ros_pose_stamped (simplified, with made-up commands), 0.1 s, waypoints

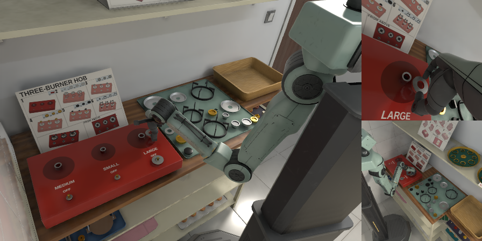R 436 338 107, 0 -1 -100, 100 2 0, 25, tips 22 26 129, 22 85 131, 8 54 76, -13 51 68. Base. Camera -385 467 909, 72 -23 -65, -22 -97 9
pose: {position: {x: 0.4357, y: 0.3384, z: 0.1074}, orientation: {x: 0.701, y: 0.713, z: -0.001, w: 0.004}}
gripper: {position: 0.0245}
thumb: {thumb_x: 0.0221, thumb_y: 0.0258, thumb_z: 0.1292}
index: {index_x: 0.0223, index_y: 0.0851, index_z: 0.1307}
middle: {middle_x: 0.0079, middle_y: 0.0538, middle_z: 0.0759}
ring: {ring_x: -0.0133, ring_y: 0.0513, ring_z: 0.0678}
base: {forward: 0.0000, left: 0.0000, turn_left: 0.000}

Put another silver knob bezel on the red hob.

pose: {position: {x: 0.3712, y: 0.4148, z: 0.1174}, orientation: {x: 0.660, y: 0.752, z: -0.002, w: -0.001}}
gripper: {position: 0.0093}
thumb: {thumb_x: 0.0224, thumb_y: 0.0308, thumb_z: 0.1276}
index: {index_x: 0.0234, index_y: 0.0783, index_z: 0.1284}
middle: {middle_x: 0.0078, middle_y: 0.0537, middle_z: 0.0767}
ring: {ring_x: -0.0133, ring_y: 0.0505, ring_z: 0.0691}
base: {forward: 0.0003, left: 0.0000, turn_left: 0.001}
